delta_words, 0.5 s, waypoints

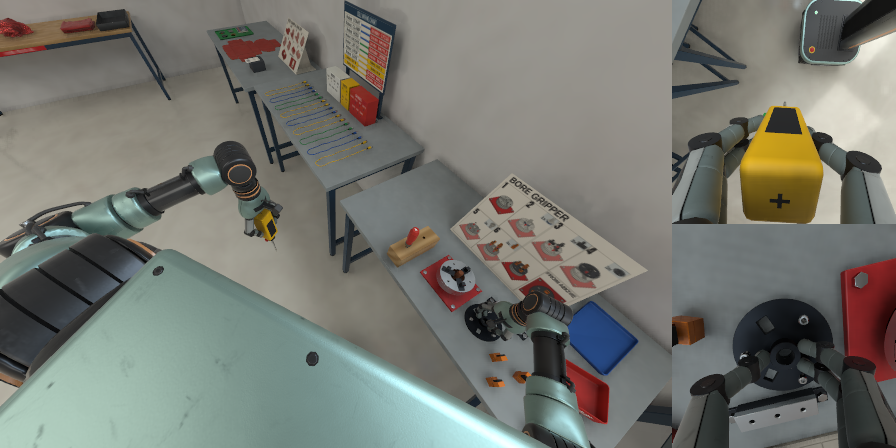R 507 805 146, -2 100 7, -32 -7 94, 29, tips 0 -23 145, 12 23 147, -12 22 146. L -207 550 360, 0 100 0, -43 0 -90, 36, tips 0 26 145, 12 -27 146, -12 -27 146. Base. Camera 830, 0 83 56, 100 0 0

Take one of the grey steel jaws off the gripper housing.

R left 13 up 44 away 21 tipnear 1 ccw 12 open 7t500497500i500502500m500505500 L right 1 up 1 close 15t500475491i500521494m500520494 B500500500
